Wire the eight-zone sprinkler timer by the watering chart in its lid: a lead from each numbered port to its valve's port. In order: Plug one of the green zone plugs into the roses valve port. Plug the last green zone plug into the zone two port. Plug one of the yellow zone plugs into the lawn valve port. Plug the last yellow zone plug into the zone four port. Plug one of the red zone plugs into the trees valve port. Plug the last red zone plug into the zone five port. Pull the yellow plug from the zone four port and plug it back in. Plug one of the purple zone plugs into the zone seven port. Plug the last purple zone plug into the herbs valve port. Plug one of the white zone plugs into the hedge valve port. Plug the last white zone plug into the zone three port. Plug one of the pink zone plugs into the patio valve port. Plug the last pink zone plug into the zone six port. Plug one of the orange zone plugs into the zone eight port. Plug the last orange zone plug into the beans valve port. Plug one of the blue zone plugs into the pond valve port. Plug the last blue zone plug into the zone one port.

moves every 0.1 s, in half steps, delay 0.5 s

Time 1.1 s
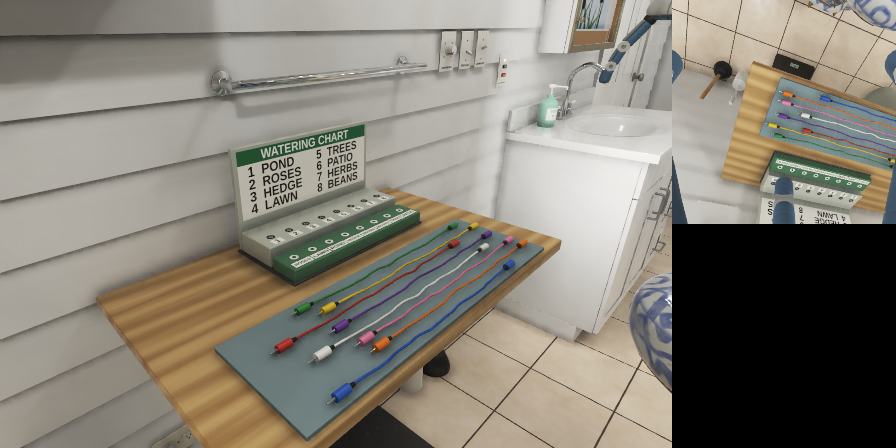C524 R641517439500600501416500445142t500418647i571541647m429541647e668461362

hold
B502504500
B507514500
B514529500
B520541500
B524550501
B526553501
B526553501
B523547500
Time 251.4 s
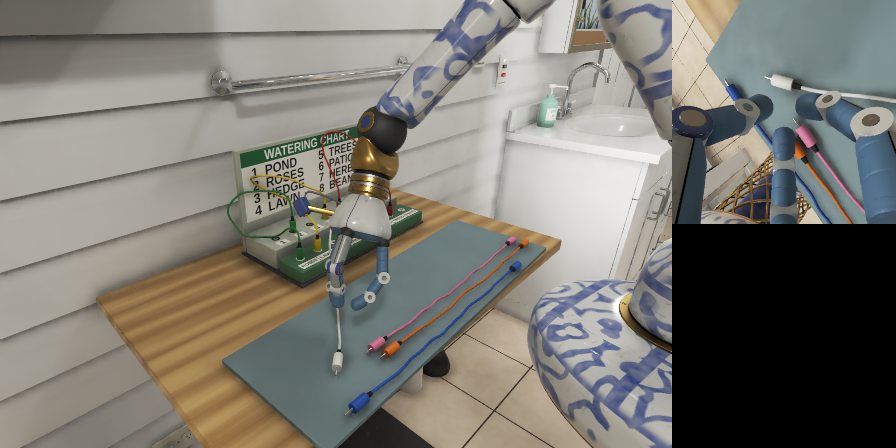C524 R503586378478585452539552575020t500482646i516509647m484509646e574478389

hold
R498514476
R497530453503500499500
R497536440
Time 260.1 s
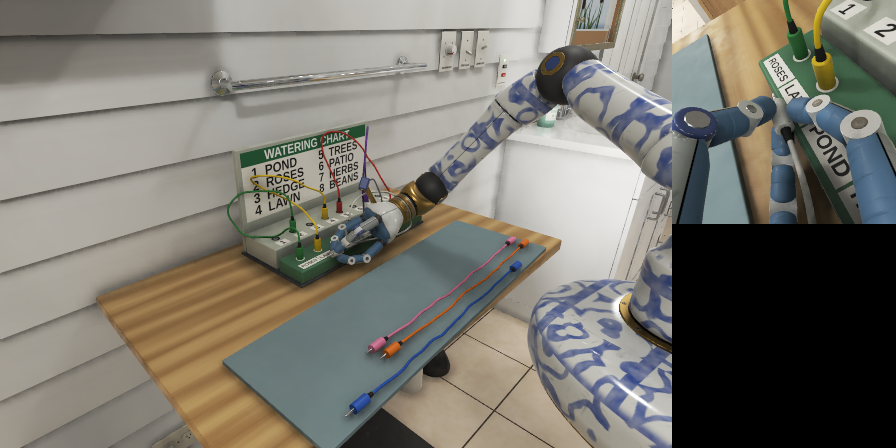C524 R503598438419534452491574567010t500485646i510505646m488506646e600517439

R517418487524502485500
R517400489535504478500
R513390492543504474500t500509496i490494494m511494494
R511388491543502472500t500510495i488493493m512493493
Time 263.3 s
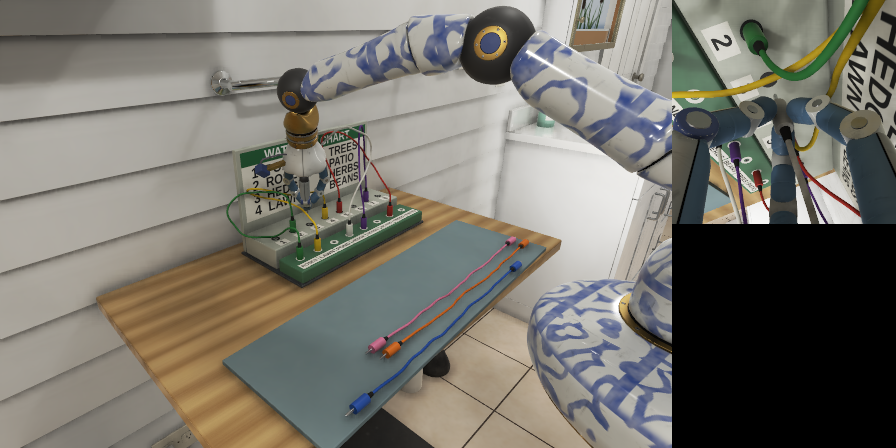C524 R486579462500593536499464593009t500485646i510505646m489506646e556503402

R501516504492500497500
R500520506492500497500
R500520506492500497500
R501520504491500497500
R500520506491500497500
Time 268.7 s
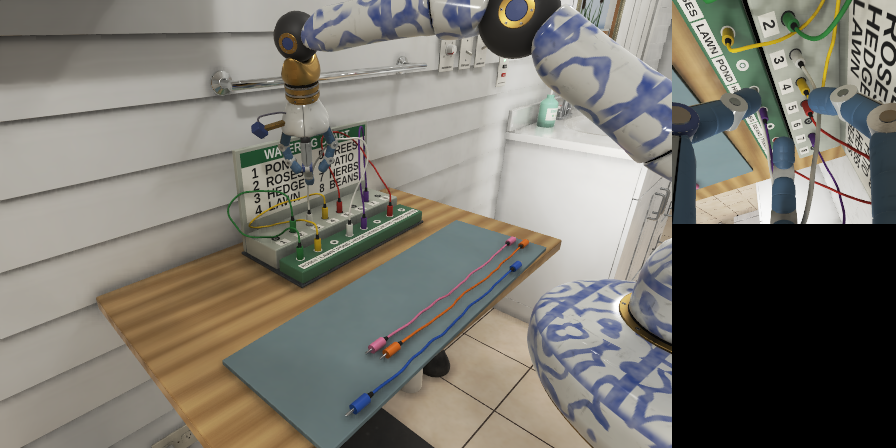C524 R489558450503596527498473596039t500473647i524514647m476514646e560495398

R508496494499500497500
hold
hold
R529476484501492496500
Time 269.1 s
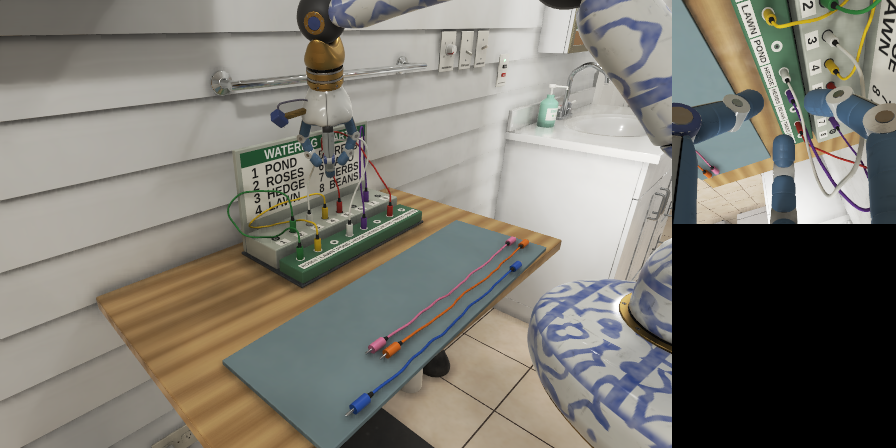C524 R501552439502596528498472596035t500474647i522513647m477513646e574479390

R556458473501484492500t500503500i497499500m502499500
R575470477501468485500t500506500i495497500m504498500
R577504497500456477500
R575528511499448472500t500505500i495497500m504498500
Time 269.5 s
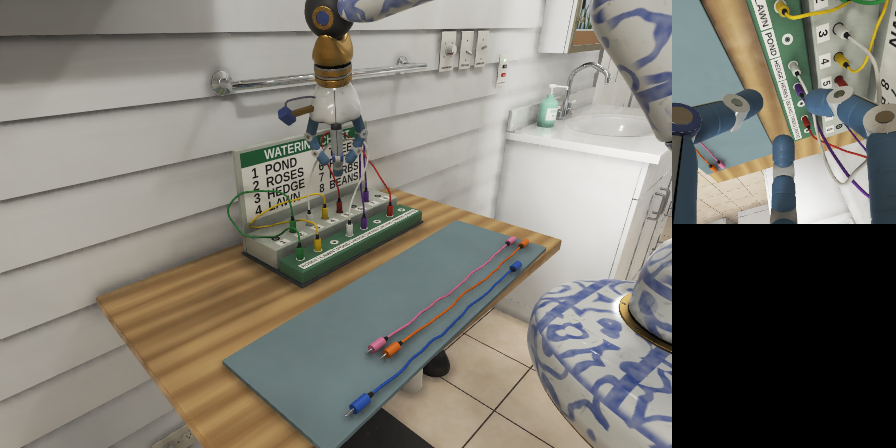C524 R502551438503596527498473596036t500474647i523513647m477513646e574478389

R574534513499448472500m504498500
R574534513497448472500t500503499i497498499m503499499
R573534514498448470500t500507497i492495496m508496497
R573536514495450471500t500501500i499500500m501499500
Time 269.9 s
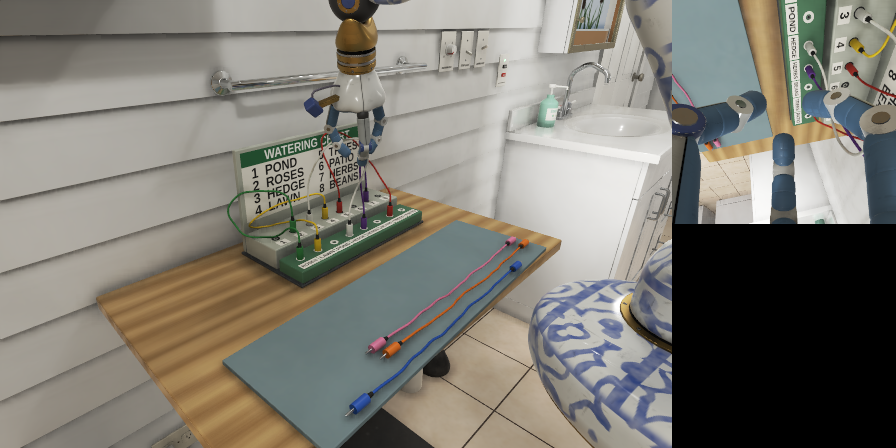C524 R516547434507595529475473593028t500479647i519511647m480511646e585471384

R571536514493450470500t500498501i501501501m500500501
R573536514493450470500
R573536514493450470500
R571534514491450470500
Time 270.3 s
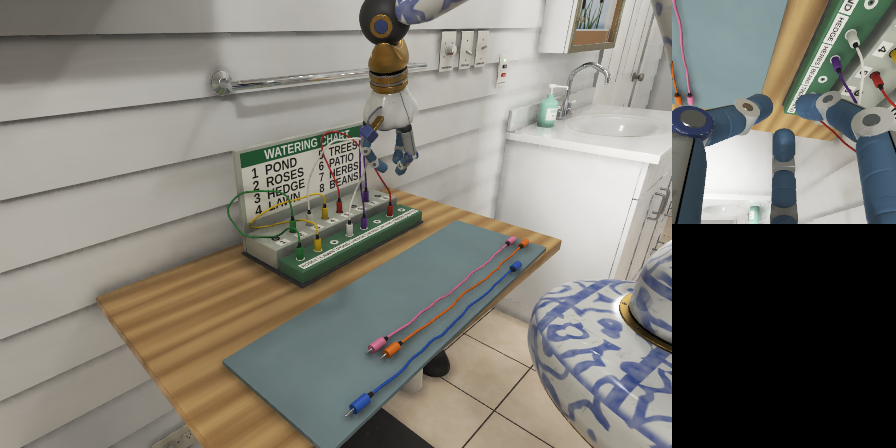C524 R530553437514594532442482579020t500482646i515509646m484510646e590468383

R571534514490450467500
R573536514490452467500
R574536513489452469500
R572534512488452468500
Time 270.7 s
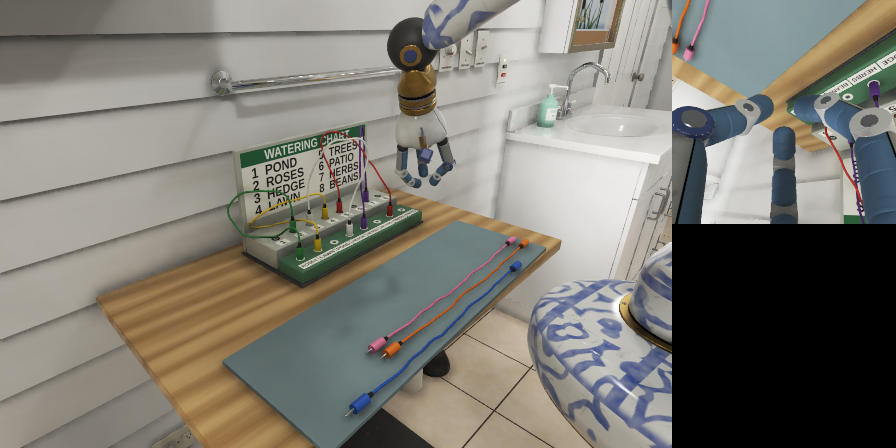C524 R545561440521591534415500553019t500482647i515509646m485509646e594467382

R571534514486452468500
R571536514486454468500
R571536514486454468500
R569538513484454467500
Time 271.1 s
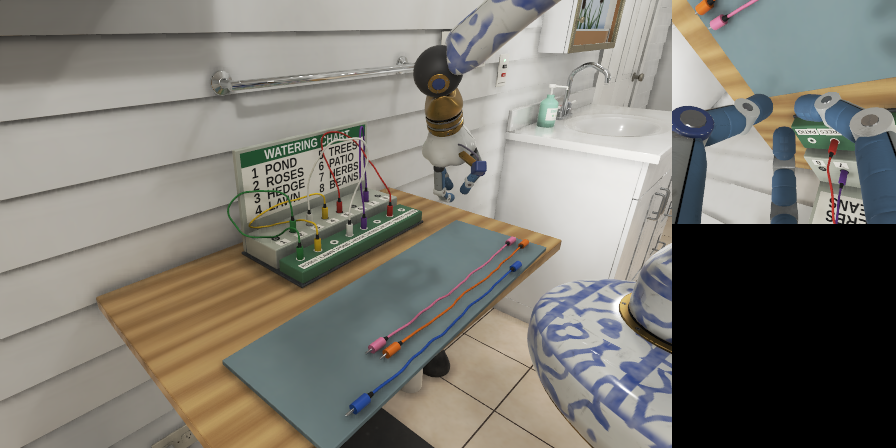C524 R561569443529588537405523519019t500482647i515509647m485509646e597466383

R564542511482456466500
R544552509482456466500e486520546
R524558504483460469500
R510540501490476480500
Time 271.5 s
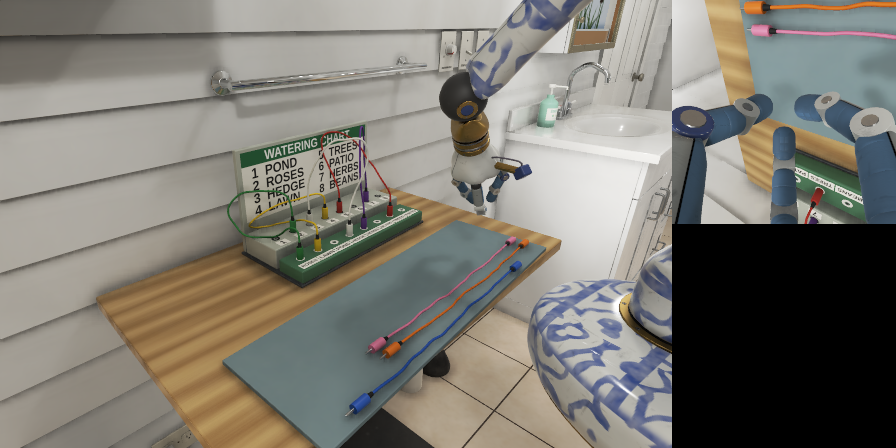C524 R576576446536584540412545484019t500482647i515509647m485509646e599466384

R503514499496490492500
R501500498
hold
R502502505498502499500t500501500
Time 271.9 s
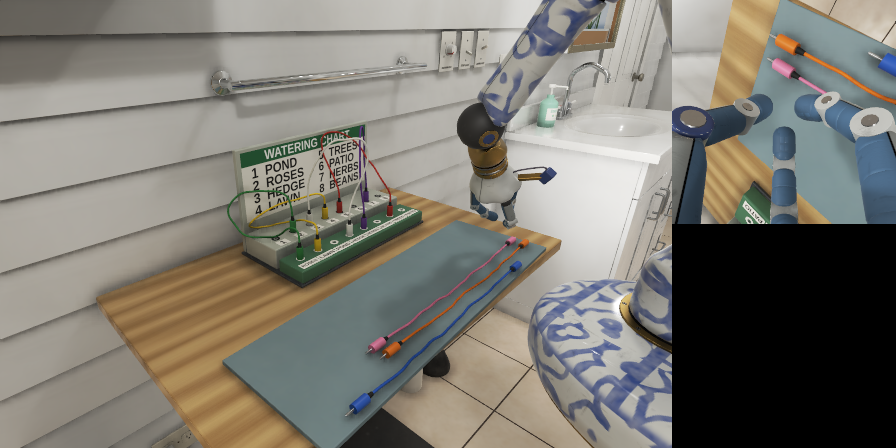C524 R587586449543580542436559452019t500482647i515509647m485509646e597468391

R513514523487500487500t500504498i495497498m504497498
R525528544477496475500t500502500i499499500m501499500
R530536555471496469500t500503499i496498499m503498499
R532536549470496471500t500499501i502501501m499501501
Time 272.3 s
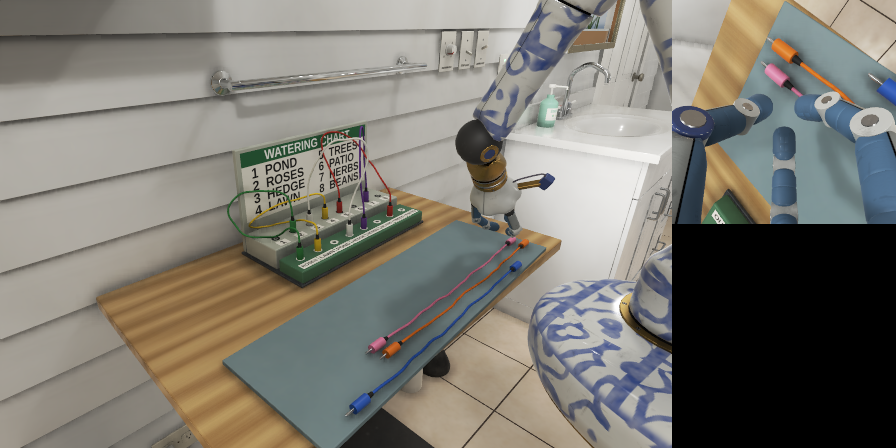C524 R588590449544579543444561445019t500482647i515509647m485509646e595471395

R523532531479496480500
R515528511491498490500
R506518500
R503510499t500503500i498499500m502499500
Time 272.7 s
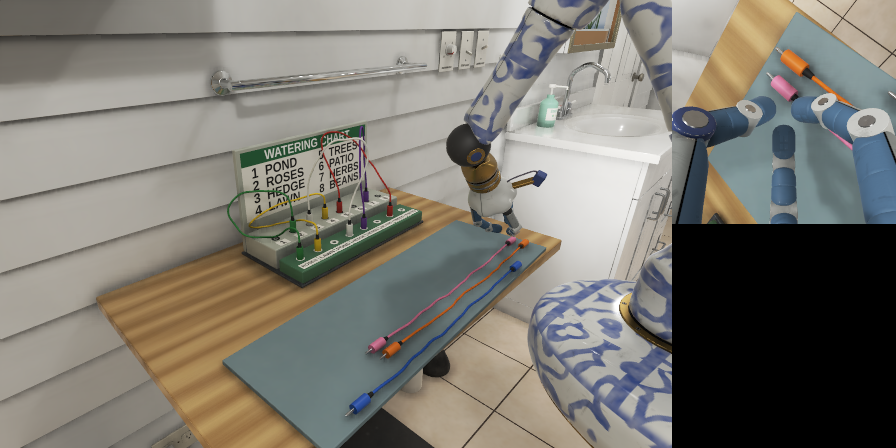C524 R592593455553578534452561437015t500484646i513508646m487508646e593475402

R503504499t500505500i496497500m504498500
Rt500505500
Rt500505500i496497500m504498500
R500500500t500505500i495497500m504497500
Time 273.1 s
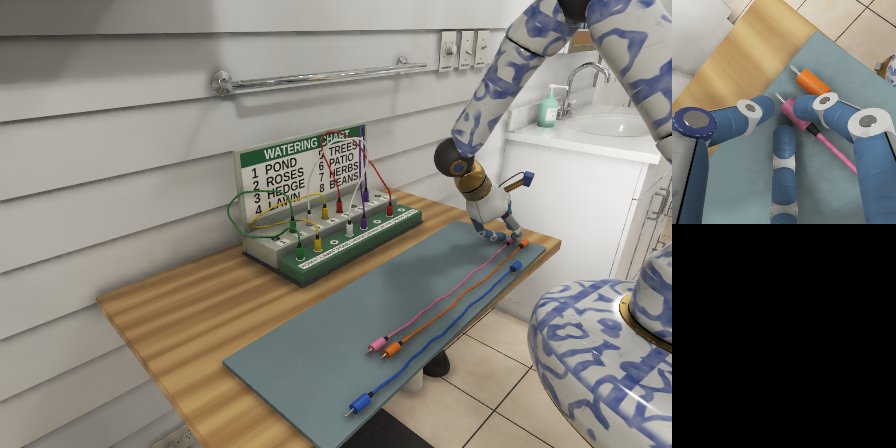C524 R596600460562574525460558429017t500484647i514508647m486508646e590485413

Rt500505500i495498500m504497500
Rt500505500i499500499m500500499
Rt500502498i494498496m505498497
R500500500501500503500t500502497i492497495m507497496
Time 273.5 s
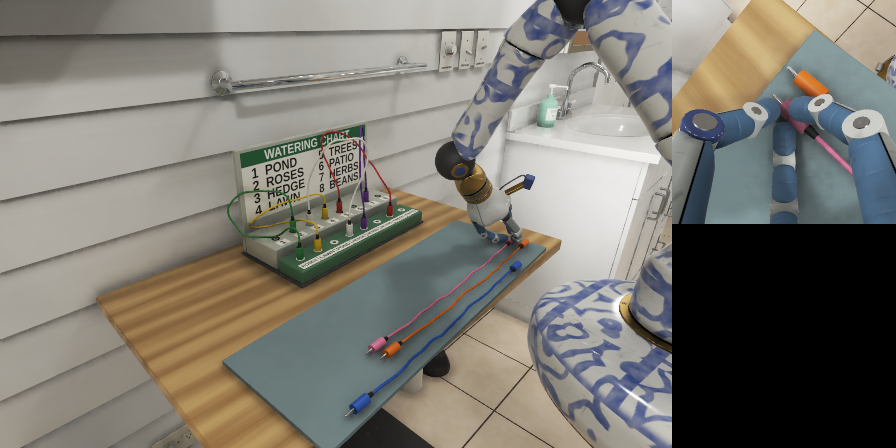C524 R597601460562574526460558429009t500488647i511506647m489507646e590485414

R497500501514500513500
R496498505527500526500t500502499
R494496506533500533500t500501500i493499498m505499498
R494496506531500534500i494499498
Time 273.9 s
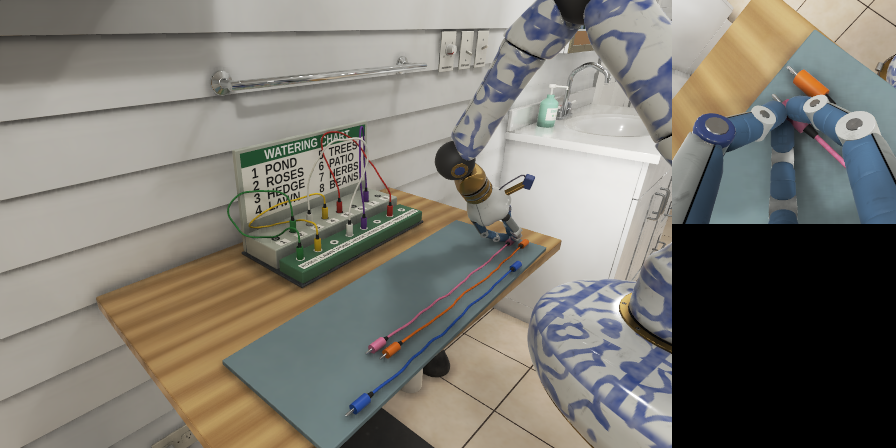C524 R597601460562574526460558429003t500494647i510505648m490505647e590485414

R497496501520500522500t500498500i496501498m503500498
R501496498508500509500t500493501i502503499m498503499
R501498498t500489501i505505500m495505500
Ri506505500m495505500
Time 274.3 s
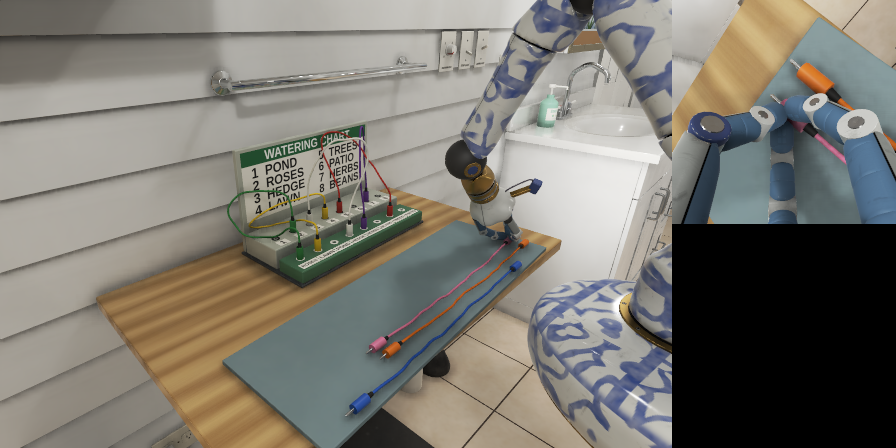C524 R596601461553577535453561437003t500494645i510503647m490504647e591482411

hold
Ri502502500m498501500
R500502500
R499506497498494499500
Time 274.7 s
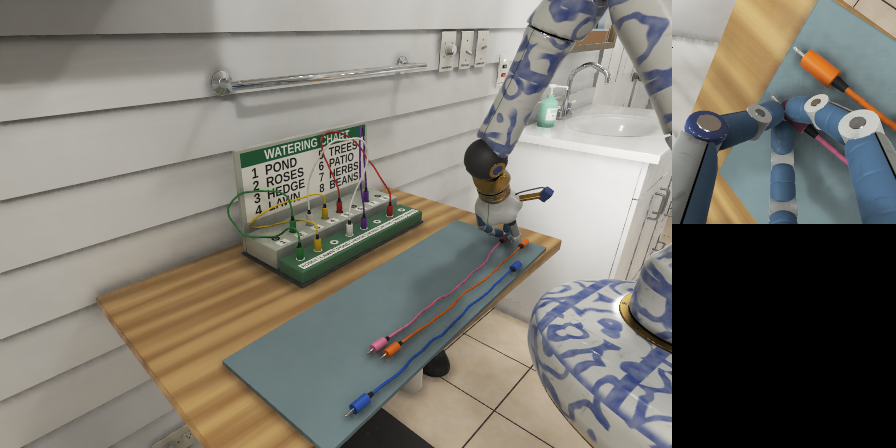C524 R595600461542579545445562444007t500489646i510505646m489505646e592478406

R498510495498490499500
R497510497498492499500
R498508499
hold
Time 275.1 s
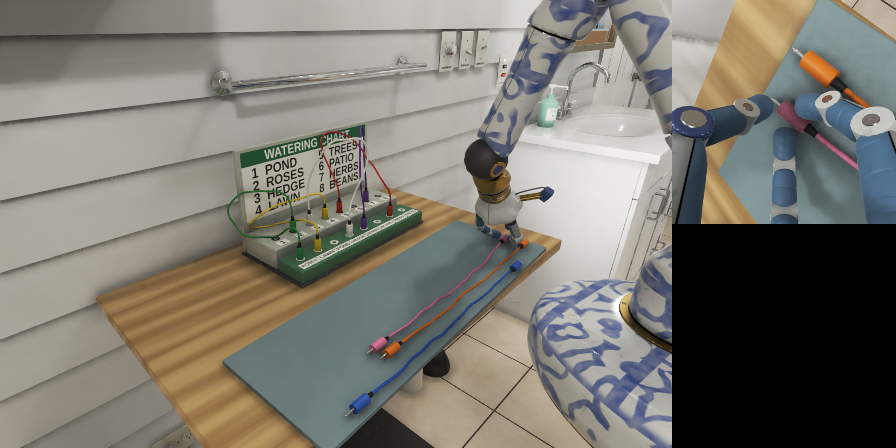C524 R595600461543579545445562444020t500482647i516509647m485509646e593478406

hold
Rm500501501
hold
Rt500503500i498500501m501500501
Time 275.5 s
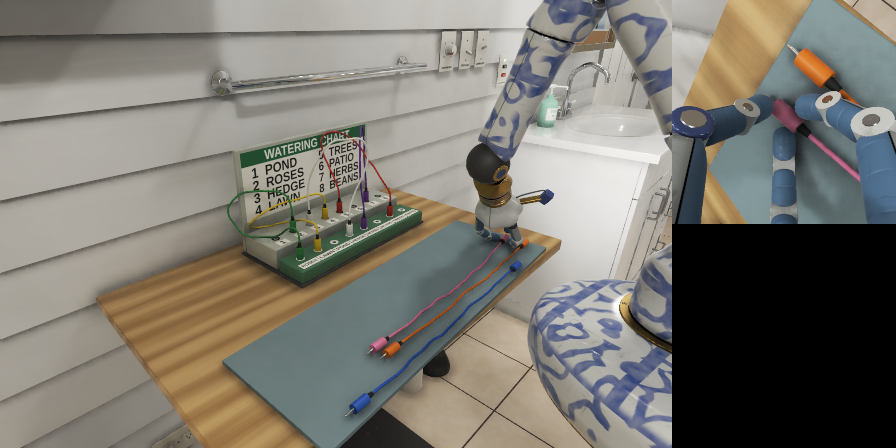C524 R595602460541579546448561440020t500482647i516509646m485509646e592478406

Rt500505500i496499500m504499500
Rt500505500i495498500m504498500
Rt500505500i495498500m505498500
Rt500505500i500501500m500501500
Rt500501499i497500499m503500499
Rt500504497i493497496m507497496
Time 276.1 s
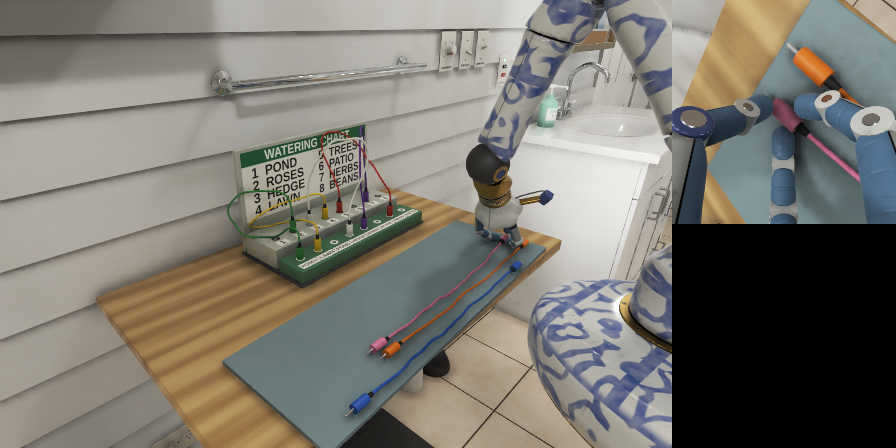C524 R594602460541579546448561440019t500483647i516508646m485508646e592478406

hold
R502496501t500503499
R502472501
R496444501t500501500i493498497m507498497
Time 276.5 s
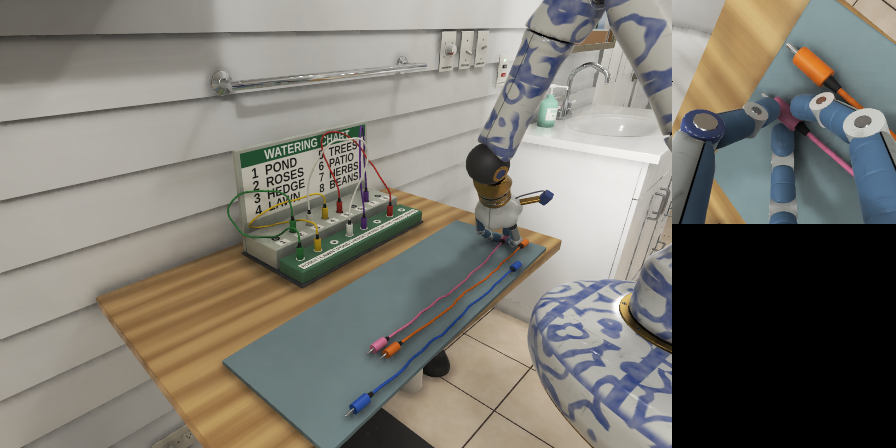C524 R594602460541579546448561440012t500489647i513507647m487507647e592478406

R475434504504500501500
R452440509506502502500
R428460513508504503500i493499497
R410476516508504503500m507499497
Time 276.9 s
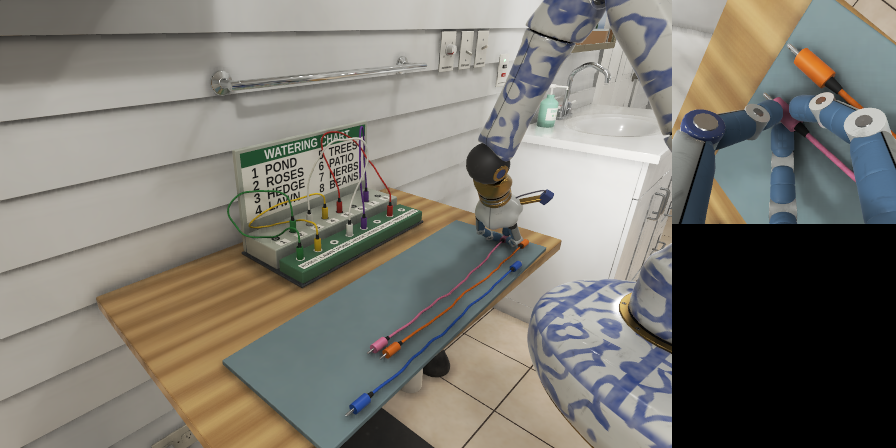C524 R595601460541579546448561440009t500490645i513506646m487506646e592478406

R399488516509502505500
R399492516509502505500
R400492514509504505500
R399492516511504506500
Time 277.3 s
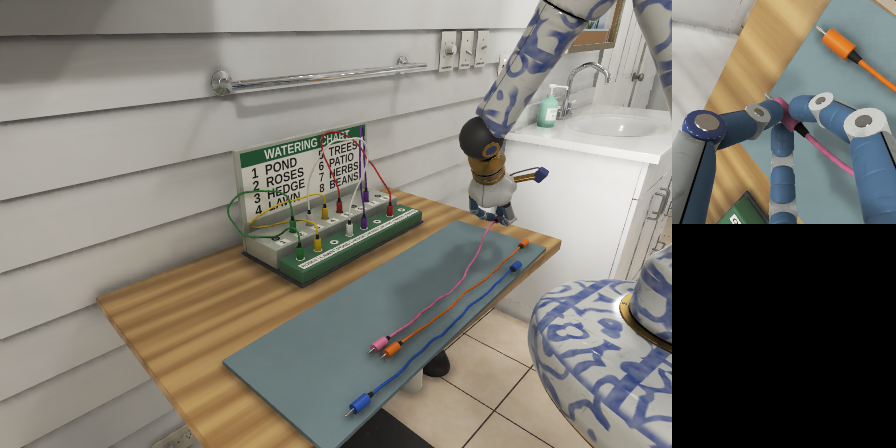C524 R588589462540578547447562442009t500490646i513506646m487506646e595473399

R399492516511502506500i493499497
R404494516509502505500e458536517
R422510518507502504500
R444526521505500504500i493500497
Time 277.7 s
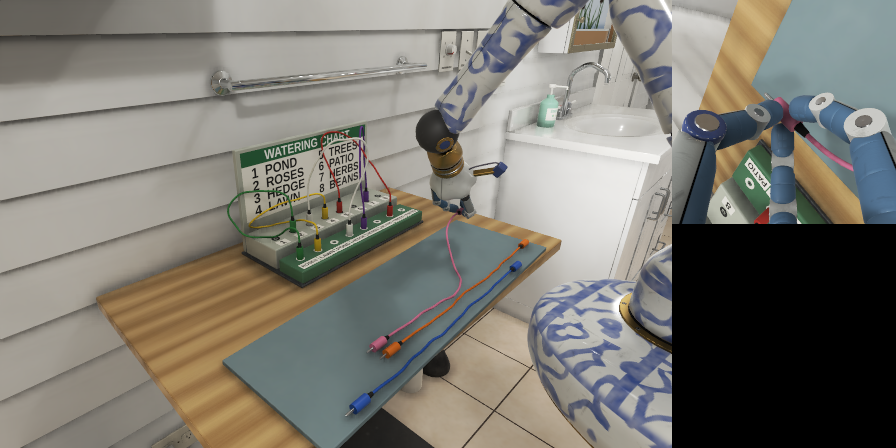C524 R567586465539577551443564448009t500490646i512506646m487506646e588476400

R470522513
Rt500499500
R500500500m508499497
hold
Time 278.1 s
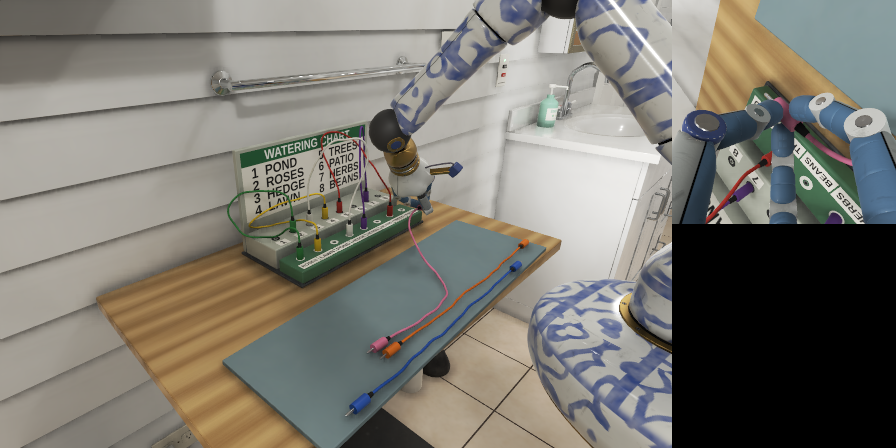C524 R547585468538575555440565453009t500490646i512506646m487506646e578483404

hold
Rt500502499i494497497m506497497
R502502501504500506500
R501508503514500515500
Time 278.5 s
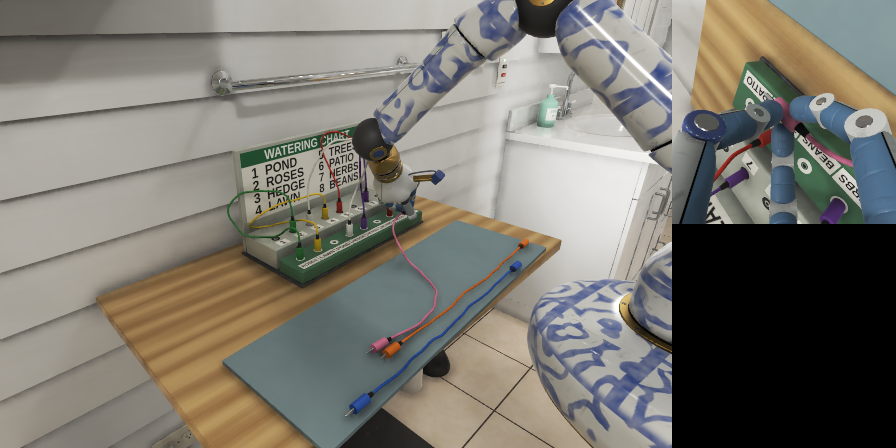C524 R541588470537574556439565454009t500490646i512506646m487506646e573489406

R502512501518502521500m506498498
R502514501519500524500i493499498
R502516501521500524500
R502516501521500524500m507499497
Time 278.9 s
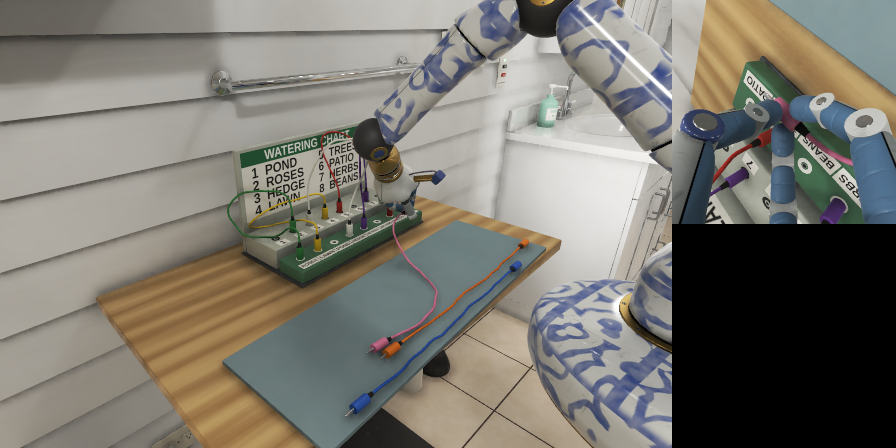C524 R541588470536574556439565454009t500490645i513506646m487506646e573489406

R500514500519500525500i493499497
R502514501519500525500
R501512503514500520500
R497510501
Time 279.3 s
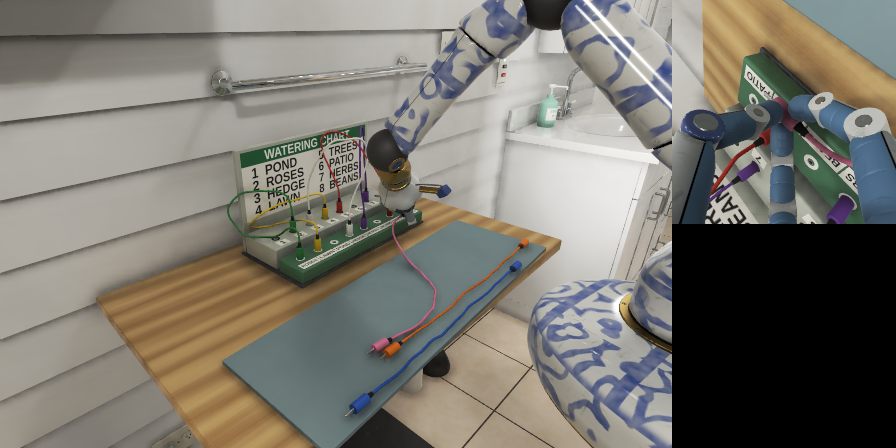C524 R541591471526571566430560462009t500490645i513505646m487506646e574487404

R497508503503500503500
R497508503
R497506503500500500500
hold
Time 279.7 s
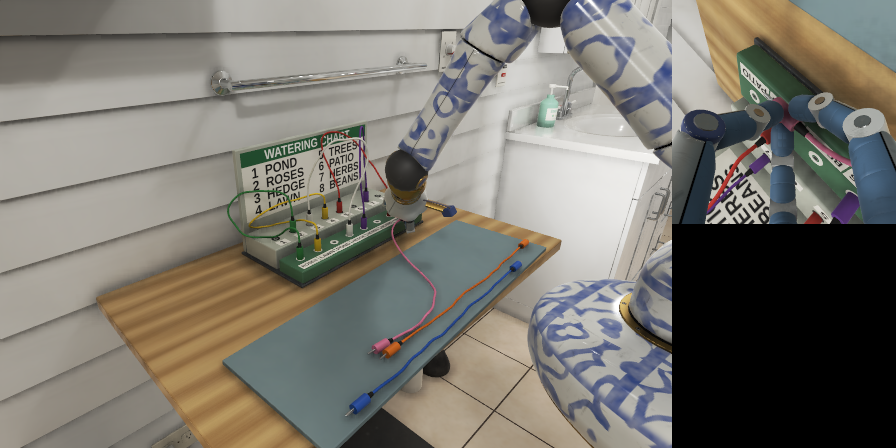C524 R541594472513564575420552470009t500491645i512506647m487506646e572486401

R499500502504504495500i496500499m503499499
R497502501510510489500t500499500i500500501m501500500
R494506500514516484500i501501500m499501500
R494506500517518481500t500498500i501501499m499501499
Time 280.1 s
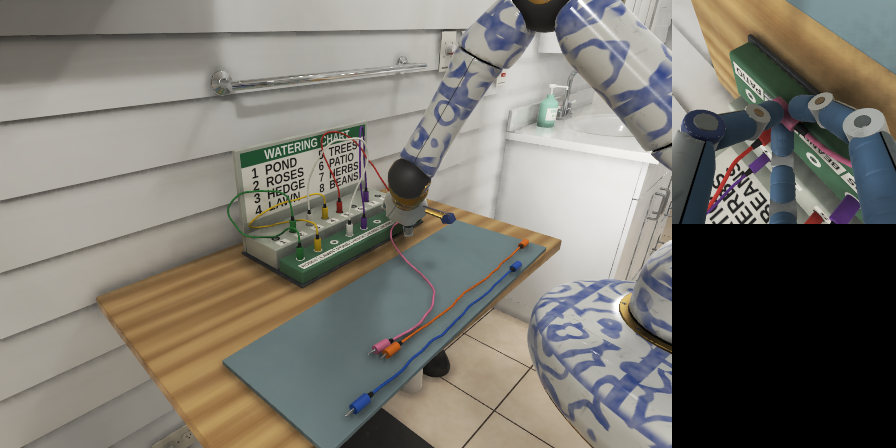C524 R540596472512563577418550471009t500491645i512506647m487506646e571487401

R496506501517518481500t500498500i501502499m498501500
R495506502519518481500m499501500
R495506502521518482500
R495506502521518482500
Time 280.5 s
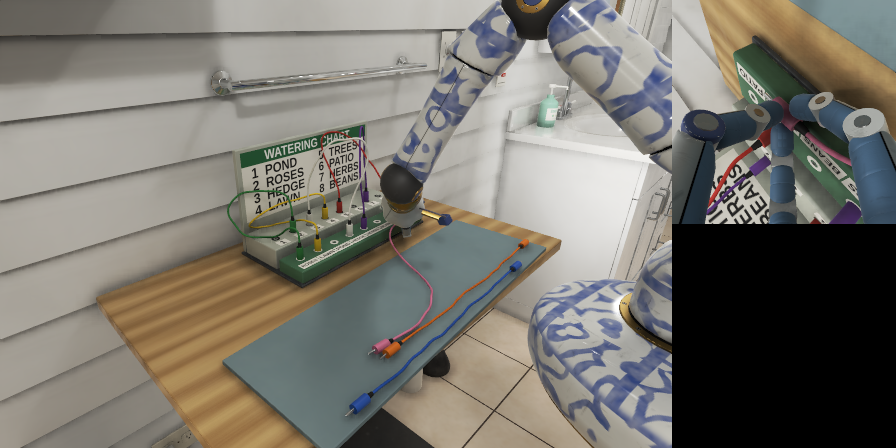C524 R540596473519559579420555477010t500490645i514506647m487506647e568490402

R496504501515512486500m501500500
R498502499509506492500
hold
hold
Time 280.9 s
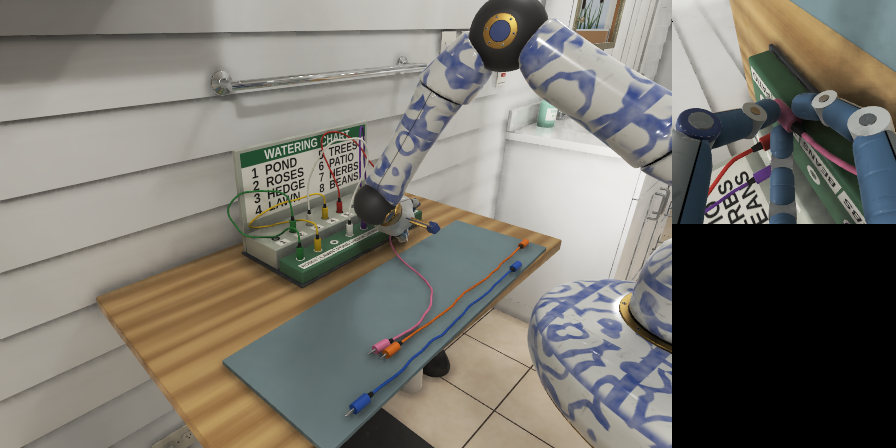C524 R539597473536545582426568495014t500488645i515507646m485507646e558499401

hold
Rt500501500
Rt500497501i495499500m505499500
hold
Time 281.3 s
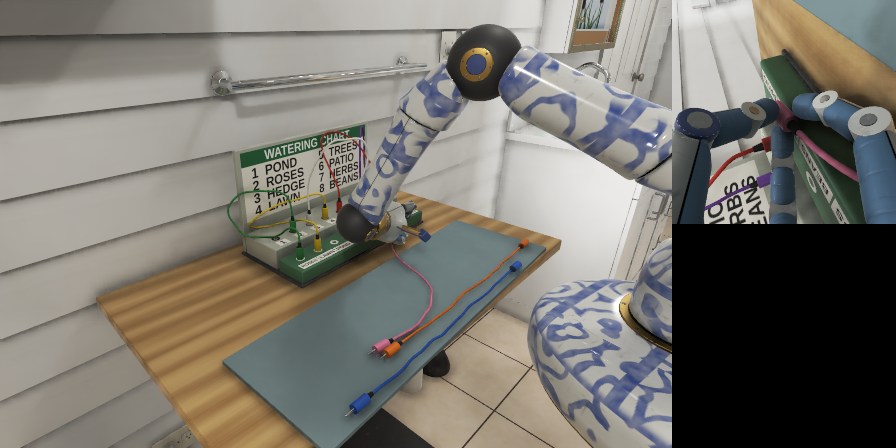C524 R539597473546534582432573507014t500487645i515507646m486507646e552509400

Ri498500500m501501500
Rt500504499i495498497m505498497
Rt500508497i490495494m510495494
Rt500511495i486493491m515492491
Ri487493493m514493492
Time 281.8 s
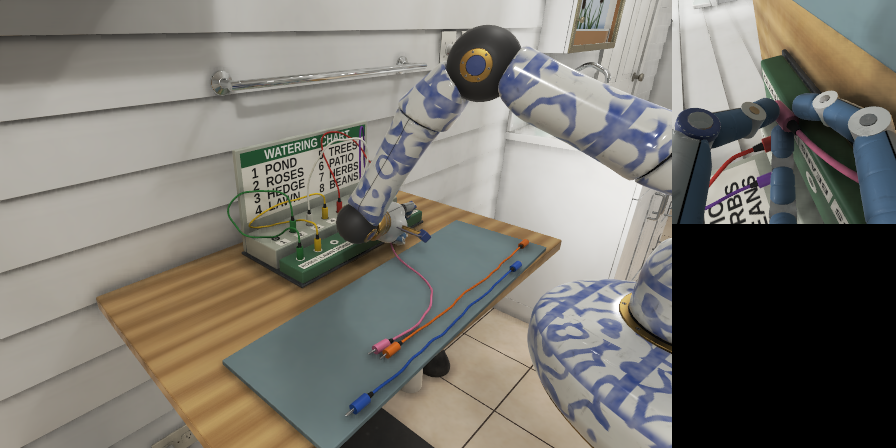C524 R539597473546534582432573507014t500487646i515507647m486507647e552509400

hold
R503494497
R510482491
R517470487493500508500
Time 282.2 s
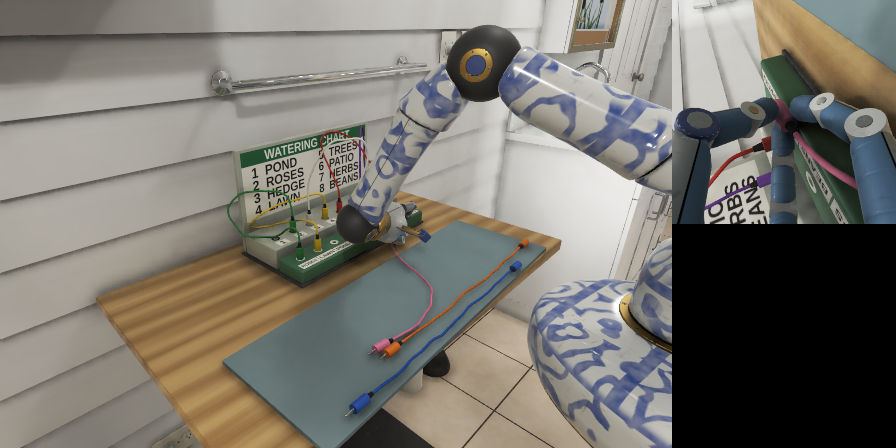C524 R539597473546534582432573507011t500487646i512506646m488506646e552509400

R521462488485500520500
R522460493474500531500
R520464498470500538500
R518470502467502540500
